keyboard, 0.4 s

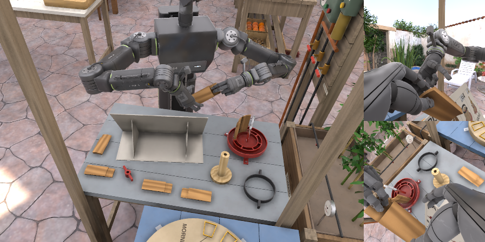R 83 717 894, 46 47 75, 39 65 -65, 71, tips 12 -2 104, 20 82 106, 5 81 106, -8 34 51, -18 33 46. L 163 702 928, -79 59 13, 45 43 78, 3, tips 13 -33 105, 20 -49 105, 5 -48 105, -9 -35 47, -18 -35 43. Base. Camera 1837, 2 69 72, 100 -3 0

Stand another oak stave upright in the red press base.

R> a56 f52 s40 k13 q2 j4 x1 thumb 0 1 0 index 0 -1 0 middle 1 -2 0 ring 0 0 1 little 0 0 2 L> d30 f50 s10 k2 e6 l13 x3
